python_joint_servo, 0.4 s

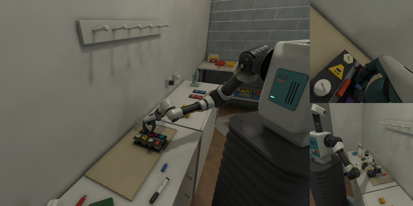R joints -13 39 102 8 -59 53, 390 -477 886, 4 -2 -100, 81 -58 4, 10, tips 14 33 124, 23 60 125, 6 58 125, -10 43 56, -22 42 51. Torso joints 456. Base. Camera 558 311 1487, -23 -86 -45, -96 27 -3
arm.servo_j([-0.235, 0.686, 1.782, 0.136, -1.023, 0.925])
arm.gripper.move(0.010)
arm.move_thumb(0.014, 0.033, 0.124)
arm.move_index(0.023, 0.060, 0.125)
arm.move_middle(0.006, 0.058, 0.125)
arm.move_ring(-0.010, 0.043, 0.056)
arm.move_little(-0.022, 0.042, 0.051)
torso.move(0.456)
base.move(0.000, 0.000, 0.000)

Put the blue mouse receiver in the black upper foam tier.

arm.servo_j([-0.245, 0.707, 1.807, 0.148, -1.040, 0.940])
arm.gripper.move(0.000)
arm.move_thumb(0.014, 0.046, 0.120)
arm.move_index(0.022, 0.056, 0.123)
arm.move_middle(0.005, 0.048, 0.120)
arm.move_ring(-0.010, 0.044, 0.055)
arm.move_little(-0.021, 0.042, 0.051)
